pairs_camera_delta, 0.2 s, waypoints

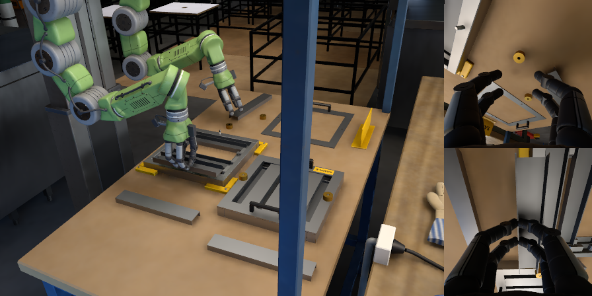R -114 47 1209, 5 87 49, 47 -46 76, 0, tips 18 -5 146, 18 6 146, -18 6 145, -18 -5 146. L 43 -149 1543, 34 86 38, -21 -32 92, 54, tips 18 35 147, 18 -35 146, -18 -35 146, -18 35 146. Base. Camera 709, -5 -87 -49

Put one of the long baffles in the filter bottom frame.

R: position x=+18 y=-30 z=+48 rotation rx=+0.7 ry=+0.1 rz=-0.3 thumb thumb_x=+0 thumb_y=+26 thumb_z=-16 index index_x=+0 index_y=-37 index_z=-26 middle middle_x=+0 middle_y=-34 middle_z=-24 ring ring_x=+0 ring_y=+34 ring_z=-24 | L: position x=+25 y=-24 z=+43 rotation rx=-0.2 ry=-11.2 rz=-4.5 grip=+1 thumb thumb_x=+0 thumb_y=+0 thumb_z=+0 index index_x=+0 index_y=+0 index_z=+0 middle middle_x=+0 middle_y=+0 middle_z=+0 | base forward=+0 left=+0 turn_left=+0.0
